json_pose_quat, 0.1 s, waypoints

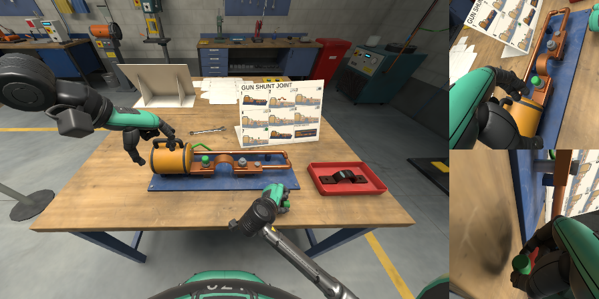R 343 -208 17, 0 -77 -64, 100 0 -1, 11, tips 15 29 124, 15 65 125, 7 44 69, -10 40 61, -21 40 55. L 365 171 251, -1 0 -100, -72 70 0, 60, tips 15 -9 124, 24 -84 126, 6 -84 125, -10 -40 66, -21 -39 60. Base. Head 0 42. Camera 103 0 520, 71 0 -70, 0 -100 0
{"right": {"position": [0.343, -0.208, 0.017], "rotation": [0.298, 0.639, 0.642, -0.301], "gripper": 0.011, "thumb": [0.015, 0.029, 0.124], "index": [0.015, 0.065, 0.125], "middle": [0.007, 0.044, 0.069], "ring": [-0.010, 0.040, 0.061], "little": [-0.021, 0.040, 0.055]}, "left": {"position": [0.365, 0.171, 0.251], "rotation": [0.005, 0.389, -0.921, 0.000], "gripper": 0.060, "thumb": [0.015, -0.009, 0.124], "index": [0.024, -0.084, 0.126], "middle": [0.006, -0.084, 0.125], "ring": [-0.010, -0.040, 0.066], "little": [-0.021, -0.039, 0.060]}, "base": [0.000, 0.000, 0.000], "head": [0.001, 0.734]}

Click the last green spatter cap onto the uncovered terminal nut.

{"right": {"position": [0.343, -0.208, 0.030], "rotation": [0.300, 0.638, 0.642, -0.301], "gripper": 0.000, "thumb": [0.016, 0.040, 0.121], "index": [0.016, 0.054, 0.122], "middle": [0.007, 0.044, 0.066], "ring": [-0.010, 0.040, 0.058], "little": [-0.021, 0.040, 0.053]}, "left": {"rotation": [0.004, 0.388, -0.921, 0.000], "little": [-0.021, -0.039, 0.059]}, "base": [0.000, -0.001, 0.001], "head": [0.000, 0.729]}
